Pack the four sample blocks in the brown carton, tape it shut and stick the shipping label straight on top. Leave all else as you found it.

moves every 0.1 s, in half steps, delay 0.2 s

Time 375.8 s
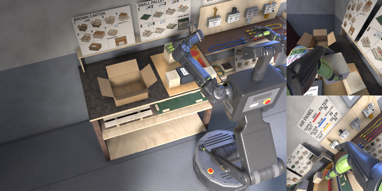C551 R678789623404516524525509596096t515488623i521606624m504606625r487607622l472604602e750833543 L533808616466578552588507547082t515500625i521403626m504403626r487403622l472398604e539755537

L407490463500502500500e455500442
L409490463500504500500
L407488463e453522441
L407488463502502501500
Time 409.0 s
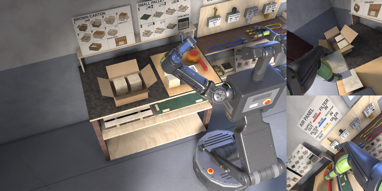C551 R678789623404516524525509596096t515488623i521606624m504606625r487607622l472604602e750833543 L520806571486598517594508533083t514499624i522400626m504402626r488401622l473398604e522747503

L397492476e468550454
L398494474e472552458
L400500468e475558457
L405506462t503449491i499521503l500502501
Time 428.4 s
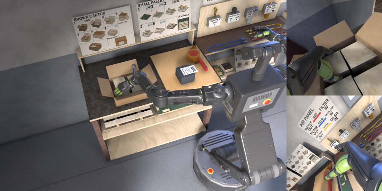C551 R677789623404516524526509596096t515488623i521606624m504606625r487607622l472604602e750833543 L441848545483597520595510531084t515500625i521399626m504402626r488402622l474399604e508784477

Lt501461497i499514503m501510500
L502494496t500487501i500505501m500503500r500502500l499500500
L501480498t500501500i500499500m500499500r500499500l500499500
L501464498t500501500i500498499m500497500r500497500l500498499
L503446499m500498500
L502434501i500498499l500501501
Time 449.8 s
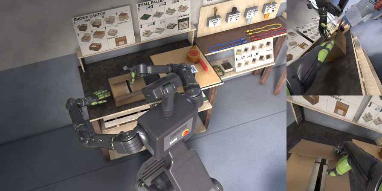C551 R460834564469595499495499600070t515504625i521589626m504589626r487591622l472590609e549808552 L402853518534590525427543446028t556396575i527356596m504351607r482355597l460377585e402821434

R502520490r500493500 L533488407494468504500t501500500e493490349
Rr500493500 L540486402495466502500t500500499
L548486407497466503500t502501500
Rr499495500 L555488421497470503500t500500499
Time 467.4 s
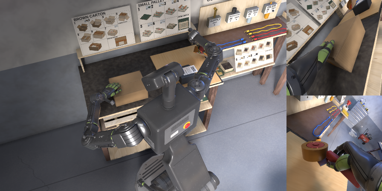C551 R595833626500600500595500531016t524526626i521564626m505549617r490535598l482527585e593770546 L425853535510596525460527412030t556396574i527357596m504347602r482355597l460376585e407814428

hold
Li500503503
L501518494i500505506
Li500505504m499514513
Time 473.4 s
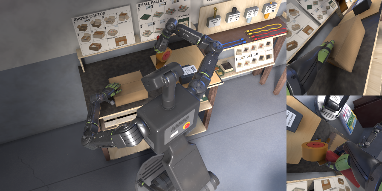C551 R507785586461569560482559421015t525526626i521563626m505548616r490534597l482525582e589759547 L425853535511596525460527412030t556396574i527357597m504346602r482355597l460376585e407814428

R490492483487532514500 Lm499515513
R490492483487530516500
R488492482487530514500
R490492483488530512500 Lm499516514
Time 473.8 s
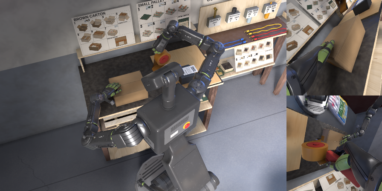C551 R506784583468572562457547423014t525526626i521563626m505548616r490534597l482525582e592760546 L425853535511596525460527412030t556396574i527357597m504347602r482355597l460376585e407814428

R492494488492518508500
Lm499517515
R499496497500500500500
R501496498500500500500
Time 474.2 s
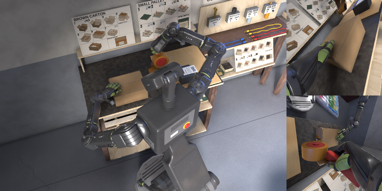C551 R504784580473574562441538429014t525526626i521562626m505548616r490533597l482525582e594761545 L425853535511596525460527412029t556396574i527357597m504347602r482355597l460376585e407814429

R499504497 Li500501501m499517515
R492540492498498504500
R485580489499496508500
R479600487498494510500 Lm499517516
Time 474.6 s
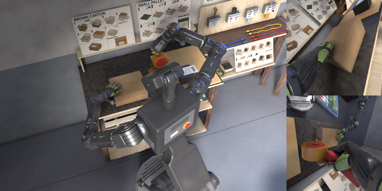C551 R504785580472573562440537429014t525526626i521562626m505548616r490533597l482525582e594761545 L425853535511596525460527412029t556396574i527357597m504347602r482355597l460376585e407814429

R476592485499496508500
R470566485498498504500
R463536484 Lm499516515
R461514484e473498517
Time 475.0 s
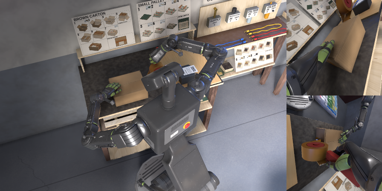C551 R499806578466572560440533427014t525526626i521562626m505548616r490533597l482525582e597767543 L425853535510596525460527412030t556396574i527356597m504347602r482355597l460376585e407814428

R463500484e475494513
R472492488i500487495m500491493r501494493e482496507 Lm499516515
Ri500490497r500494492e493500501 Lm499515514
Ri499492497m500494495r500494491 Li500502502
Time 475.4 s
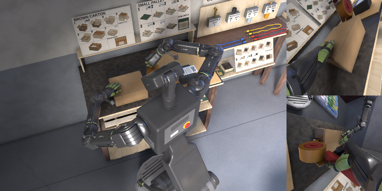C551 R492809575467573560441534427013t526523626i521558625m505545614r491533596l482525582e592768546 L425853535510596525460527412030t556396574i527356596m504347602r482355597l460376585e407814428

Ri499492497r500494490l505497491
R495490496 Li500502503
R494476493497500507500r500494491 L501518494486500503500
R494460493496500509500
R493452495
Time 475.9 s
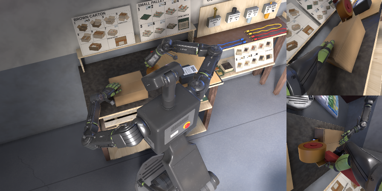C551 R492809575467573560441535427013t527523626i521558625m505545614r490532594l482525582e591767547 L425853535511596525460527412030t556396574i527356596m504347602r482355597l460376585e407814428

R493452495498498510500 Li499503503m499515514
R493452495497498512500
R493456495495500511500 Li500502502
R493468495
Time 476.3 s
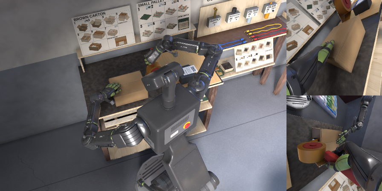C551 R492802575466572560441533426013t527523626i521557625m505544614r490532594l482525582e591766547 L425853535511596524460527412030t556396574i527357597m504347602r482355597l460376585e407814429

Li500501501
hold
hold
R497488492501506503500
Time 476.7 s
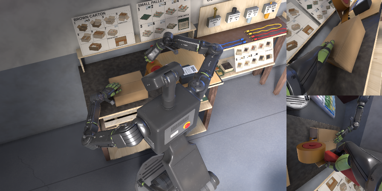C551 R492796575465572560440532426012t527523626i521556624m505544613r490532593l482526582e590765547 L425853535511596524460527412030t556396574i527357597m504347602r482355597l460376585e407814429

R500484489504512495500 Lm499515513
R491482485505510489500
R481484488504504484500r500494492
R472486490504500486500i500491497r500494491
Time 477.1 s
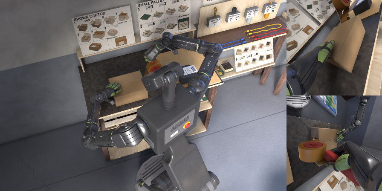C551 R492795574472572563438537430012t528525626i521558625m505545614r490532593l483525582e590764547 L425853535511596524460527412030t556396574i527356597m504347602r482355597l460376585e407814429

R470490489503500488500t488532490r500494490 Lm499516514
R468492489504500491500r499494490e460480511
R468494489504500491500 Lm499516515
R464494487502502490500 L499520491m499515514
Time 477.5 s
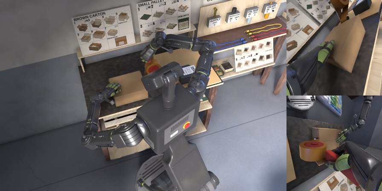C551 R487793572480573565442545432011t528525626i521558625m505545614r490532592l483525581e581760551 L425853535511596524460526412030t556396574i527356597m504347602r482355597l460376585e407814429

R460496487501500492500
R454496485503500493500
R451496483502500494500 Lm500516515
R446496484502500496500
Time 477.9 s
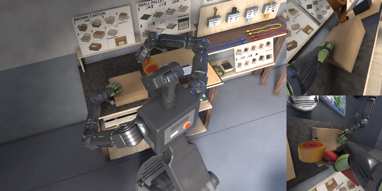C551 R480792570486573567446551433012t528524626i521557625m505544613r489531591l482525581e570756553 L425853535511596524460526412030t556396574i527356596m504347602r482355597l460376585e407814429

R444496483502500496500i500492497 Li500502502
R445498481501500498500m500496497
R447502482501500498500t489536490i500492497m500495496
R453504489502502496500i499488495m500494495
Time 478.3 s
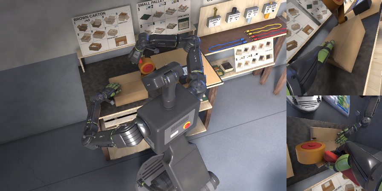C551 R469791567491572569451557435011t528523626i521556624m505543613r489531590l482525581e557753554 L425853535511596524460526412030t556396574i527357597m504346602r482355597l460376585e407814429

R453504487502500496500
R453504487502500494500 Lm499516516
R453504487502500494500
R452504486502500494500 Lm499517516r501501502
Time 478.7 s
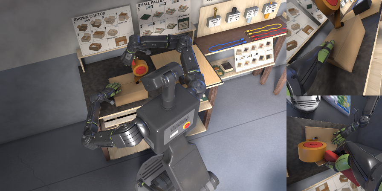C551 R459791564494571570453560435011t528524626i520556624m505543612r489531590l482524581e544751553 L425853535511596524460526412030t556396574i527357597m505346601r482355597l460376585e407814429

R455504487502500494500 Li499502503r500500501
R473502491
Lm498517515
Li499501501r500500499
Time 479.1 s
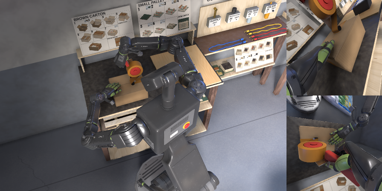C551 R449792562498570571456563436011t528524626i520556624m505543612r489531590l482524581e531750550 L424853535511596524460527412030t556396574i527357597m505346602r482355597l460376585e407814429

Lm498516514
L498516488r501500500
L485502463i500502501m499516515
R498502499 L470486433i500502502r500500501
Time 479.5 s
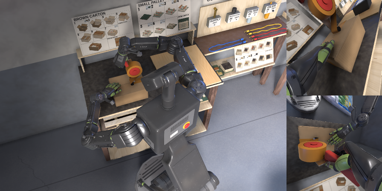C551 R449792562498570571456563436011t528524626i520556624m505543612r489531590l482524581e530750549 L425853535511596524460526412030t556396574i526357597m504346602r482355597l460376585e407814429

R485500494498496504500 L458478415490496502500
R470500489499494508500 L457474408493490501500i501499499m500513511
R460502487499496506500 L456474403496482500500m500509507
R454502485500498500500 L455474402496476500500i500499499m500502501r500500499
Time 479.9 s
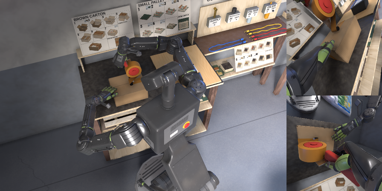C551 R446792561496571570456562435011t528524626i520556624m505543612r489531590l482524581e530750549 L418850522509597521462523411025t556396574i526358598m503355610r482355597l460376585e403811419

R455504483502500496500 L455472402497472501500i500499499m501491493
R455504483502500496500 L456472403498472499500m501489490r500500499
R454504485502500496500 L460474405498472499500m501490491
R454504485502500496500 L463474408498470499500m500493493r500500501
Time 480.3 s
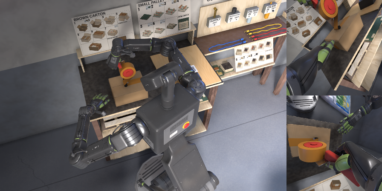C551 R436792558496571571457563435011t528524626i520556624m505543612r489531590l482524581e521750545 L407844501505598521479522405025t556396574i527357597m504356611r482355597l460376585e399805396

R456504486 L467476410498466499500
R456504486502500496500 L469476411498464499500
R454504485 L470476411500462500500
R456504486503498499500 L474476419500464500500m500500499r500500499
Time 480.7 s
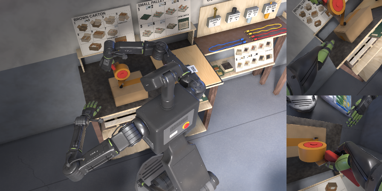C551 R426792555498570571459565435011t528524626i520556624m505543612r489531590l482524581e509750538 L398839481500598522503522402029t556396574i527357597m504347603r482355597l460376585e400790375

R475504492503498499500 L488484451498480499500r500499499
L499494487498494499500r500500499
hold
L504498502
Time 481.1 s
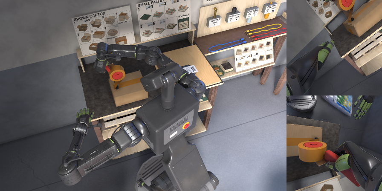C551 R419792552500569572462567436011t528524626i520556624m505543612r489531590l482524580e499750529 L393835467496598521521521405029t556396574i527357597m504347602r482354597l460376585e404768363

hold
R502504501
L503494499
Re501492503 L503486499e500486500
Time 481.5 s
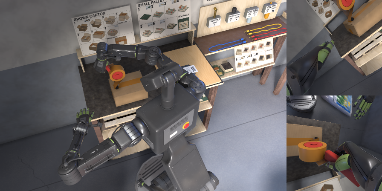C551 R419792553500569572462567436011t528524626i520556624m505543612r489531590l482524580e499750529 L394835467496598521521521405029t556396574i527357597m504347602r482355597l460376585e404768363

Re503486508 L502476501e500476500
Re504486510 L502468501e500470500
Re503486508 L502466501e500468500
Re503484508 L503462499e500464500
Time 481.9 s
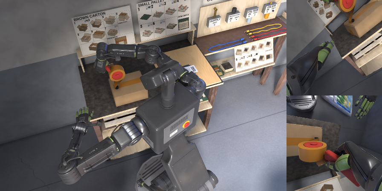C551 R419792553500569572462567436011t528524626i520556624m505543612r489531590l482524580e499749530 L393831467496598521521521405029t556396574i527357597m504347602r482355597l460376585e404765363

Re503484508 L503462499e500462500
Re501486507 L504464502e500466500
R504504502499500502500e502488505 L504470500e500470500
R504502502e501492503 L503474499e500476500
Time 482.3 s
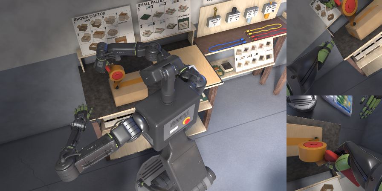C551 R419792553500569572462567436011t528524626i520556624m505543612r489531590l482524580e499745531 L393824467496598521521521405029t556396574i527357597m504347602r482355597l460376585e404758363

Re501496503 L503482499e501486498
L503490499e500494500
hold
hold
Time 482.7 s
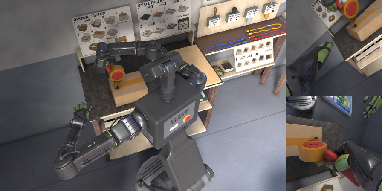C551 R419792553500569572462567436011t528524626i520556624m505543612r489530590l482524580e499742532 L393819467496598521522521405029t556396574i527357597m504347602r482355597l460376585e404752363

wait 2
R506502502 B500500501
R507502503 B500500502
R509502504499502502500 B501500503
R513502505 B501500505
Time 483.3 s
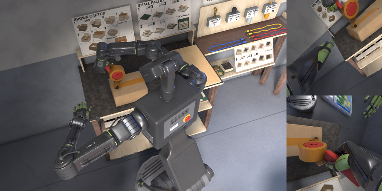C551 R419792553500569572462567436011t528524626i520556624m505543612r489530590l482524580e499742532 L393819467496598521522521405029t556396574i527357597m504347602r482355597l460376585e404752363

R514502508501502503500 L504498502 B501500506
R516502509502504501500 B501500507
R518502508500504500500 B502499508
R519502510499504502500 B502499509
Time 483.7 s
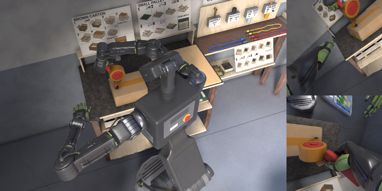C551 R419792553500569572462567436011t528524626i520556624m505543612r489530590l482524580e500741534 L393819466496598521523521405029t556396574i527357597m504347602r482355597l460376585e404752361

R522502514499504502500 B502500510
R525502513499504502500 B502500511
R526502511499506502500 B503499512
R527502514 B503499513
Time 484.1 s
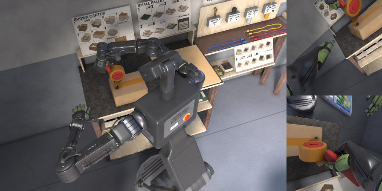C551 R419792553500569572462566436011t528524626i520556624m505543612r489530590l482524580e499741537 L392819463495598520526521406029t556396574i527357597m504347602r482355597l460376585e406752359

R528502516500506500500 B503500514
R530502517500506500500 B503500515
R532502516499506502500 B503500516
R535502519499508502500 B503499517
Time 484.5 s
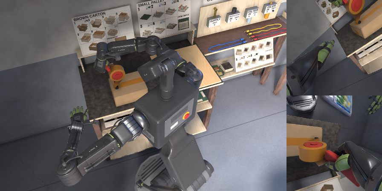C551 R419792553500569572462567436011t528524626i520556624m505543612r489530590l482524580e499741541 L390819459494598520530521407029t556396574i527357597m504347602r482355597l460376585e408752356

R537502520499508502500 B504499518
R537502520499508502500 B504499519
R539502521499508502500 B504500519
R539502521500508500500 B504500520
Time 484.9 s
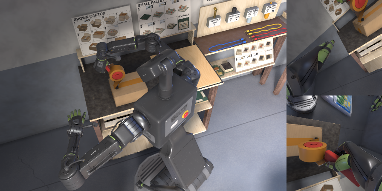C551 R419792553500569572462566436011t528524626i520556624m505543612r489530590l482524580e499740546 L388819453493598520534521408029t556396574i527357597m504347602r482355597l460376585e412752352

R541502522500510500500 B504499521
R541502522499510502500 B504499522
R544502523499508502500 B505499522
R546502524499510502500 B505499522
